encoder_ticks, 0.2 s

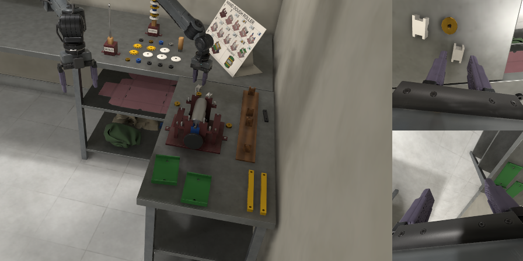R joints -29 -4 9 132 19 -93 -17, 283 -321 312, 17 -4 -98, 21 98 0, 94. L joints -31 -8 27 89 -14 -57 102, 148 352 53, 1 0 -100, -89 -45 0, 39. Torso joints 719. Base. Camera 1395 -779 1084, -57 53 -62, 61 78 10
1715,2007,2151,3548,2269,994,1857,94,1699,1961,2351,3063,1886,1395,3213,39,719,0,0,2048

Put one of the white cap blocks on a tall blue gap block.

1716,2007,2151,3548,2269,994,1857,94,1700,1965,2345,3057,1895,1401,3210,39,719,0,0,2048
